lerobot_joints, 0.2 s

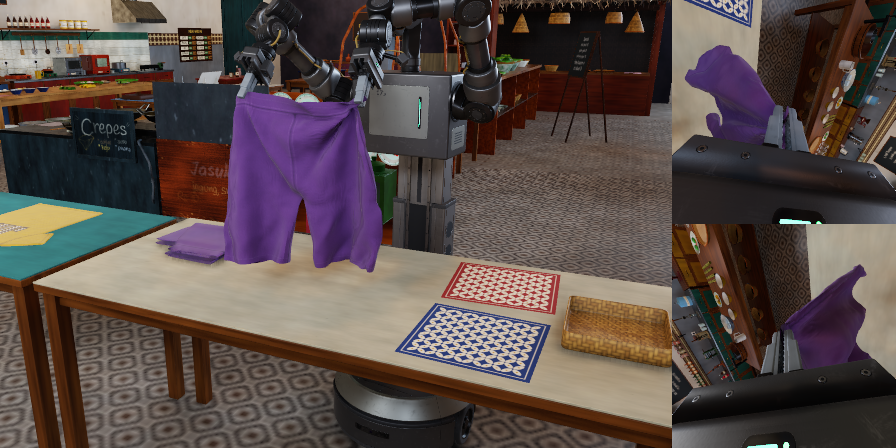R joints 133 22 -112 86 -68 4 56, 682 -195 538, 66 1 -75, -75 -14 -65, 4. L joints 142 8 -123 90 -67 10 83, 643 141 538, 64 15 -75, 76 4 65, 6. Torso joints 805. Base. Camera 1982 888 689, -82 -50 -29, -52 85 0
{"right_j1.pos": 133.2, "right_j2.pos": 21.8, "right_j3.pos": -112.2, "right_j4.pos": 85.8, "right_j5.pos": -68.4, "right_j6.pos": 3.6, "right_j7.pos": 56.3, "right_grip.pos": 3, "left_j1.pos": 142.0, "left_j2.pos": 7.8, "left_j3.pos": -123.2, "left_j4.pos": 90.4, "left_j5.pos": -66.7, "left_j6.pos": 10.2, "left_j7.pos": 82.8, "left_grip.pos": 6, "t1.pos": 805.2, "forward.pos": 0.0, "left.pos": 0.0, "turn_left.pos": 0.0}

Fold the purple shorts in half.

{"right_j1.pos": 131.2, "right_j2.pos": 21.0, "right_j3.pos": -113.0, "right_j4.pos": 82.6, "right_j5.pos": -65.4, "right_j6.pos": 0.4, "right_j7.pos": 53.5, "right_grip.pos": 5, "left_j1.pos": 140.0, "left_j2.pos": 7.8, "left_j3.pos": -124.5, "left_j4.pos": 87.8, "left_j5.pos": -64.9, "left_j6.pos": 6.5, "left_j7.pos": 81.3, "left_grip.pos": 7, "t1.pos": 805.2, "forward.pos": -0.2, "left.pos": 0.0, "turn_left.pos": 0.0}
